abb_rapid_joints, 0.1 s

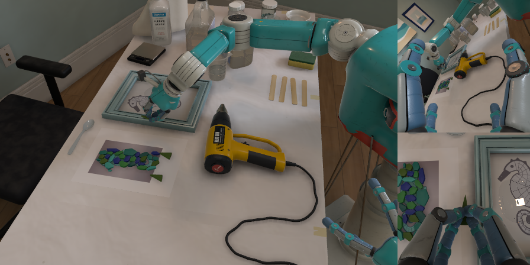R joints 61 70 -43 92 50 -90 -148, 590 -492 77, 39 -42 -82, -91 -5 -40, 7, tips 0 -5 122, 8 0 124, 0 15 126, -12 0 126. L joints 52 31 -6 92 -60 89 -142, 458 112 211, -30 -94 -15, -95 30 -3, 126, tips 0 73 123, 73 0 123, 0 -73 123, -73 0 123. Torso joints 274. Camera 902 256 778, -38 -60 -70, -84 55 -1
T_ROB_R: MoveAbsJ [60.8,70.4,-43.2,91.7,50.3,-90.2,-147.7], vmax, fine, tool0;
T_ROB_R: g_MoveTo 7.0;
T_ROB_R: Set_thumb [0.0,-5.4,122.0];
T_ROB_R: Set_index [7.6,0.0,123.6];
T_ROB_R: Set_middle [0.0,14.9,126.4];
T_ROB_R: Set_ring [-12.4,0.0,126.5];
T_ROB_L: MoveAbsJ [51.5,31.3,-6.4,91.7,-59.5,88.8,-141.9], vmax, fine, tool0;
T_ROB_L: g_MoveTo 126.1;
T_ROB_L: Set_thumb [0.0,72.7,123.1];
T_ROB_L: Set_index [72.8,0.0,123.1];
T_ROB_L: Set_middle [0.0,-72.8,123.1];
T_ROB_L: Set_ring [-72.8,0.0,123.1];
Set_torso [274.2];

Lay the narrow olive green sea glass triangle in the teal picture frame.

T_ROB_R: MoveAbsJ [56.2,77.7,-40.2,96.1,54.4,-88.6,-148.0], vmax, fine, tool0;
T_ROB_R: g_MoveTo 0.2;
T_ROB_R: Set_thumb [0.0,-3.4,121.0];
T_ROB_R: Set_index [2.3,0.0,120.8];
T_ROB_R: Set_middle [0.0,1.5,120.5];
T_ROB_R: Set_ring [-0.3,0.0,120.6];
